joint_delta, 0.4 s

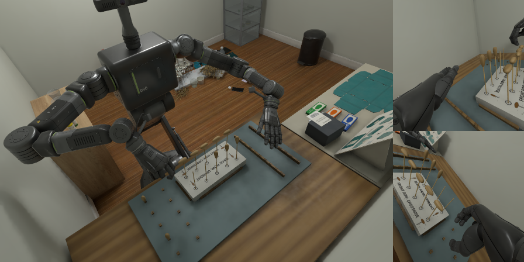R joints 93 61 -90 125 -116 62 -134, 437 -180 174, 1 0 -100, 91 41 1, 40, tips 15 19 124, 24 75 125, 6 75 125, -10 41 66, -21 39 60. L joints 33 52 -26 90 101 -53 -21, 519 240 115, 3 -55 -84, -81 47 -34, 29, tips 56 -104 74, 27 -143 97, 4 -153 102, -18 -145 97, -40 -123 85. Torso joints 306. Base. Camera 929 -308 878, -59 35 -72, 60 80 -10

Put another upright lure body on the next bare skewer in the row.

R428651472532449412446501t500500500i500500500m500500500r500500500l500500500 L500500500501500500500499t500500501i500500500m500501500r500500500l500501500 B500500500
